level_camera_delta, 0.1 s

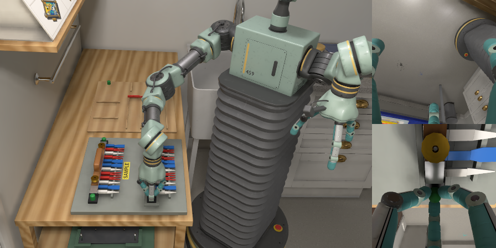R -54 961 942, 0 100 0, 89 0 -45, 12, tips 0 -13 146, 13 8 146, -12 8 146. L 391 558 754, 0 100 0, -81 0 59, 142, tips 0 82 147, 71 -41 147, -71 -41 147. Base. Camera 1818, 4 57 82, 100 -7 0

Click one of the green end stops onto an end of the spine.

R499500501500500500488t500508496i489494494m511494494 L500500500500500500500 B500500500
